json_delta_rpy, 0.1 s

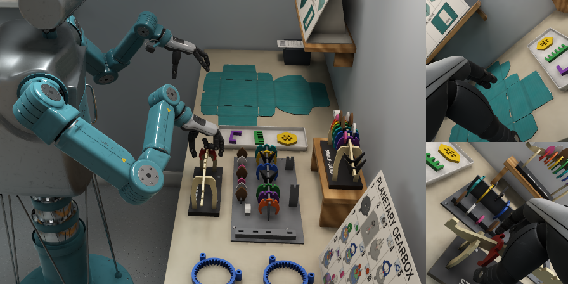R 491 -67 96, 7 -2 -100, 98 -16 8, 42, tips 15 8 124, 15 86 125, 6 44 68. L 471 307 187, 21 0 -98, -98 0 -21, 96, tips 15 12 123, 21 -106 124, 4 -106 125. Base. Camera 360 -1424 1013, 9 84 -54, 99 -11 0

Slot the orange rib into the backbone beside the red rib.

{"right": {"grip": 0.45, "middle": {"middle_x": 0.0, "middle_y": -0.7, "middle_z": 1.0}}}
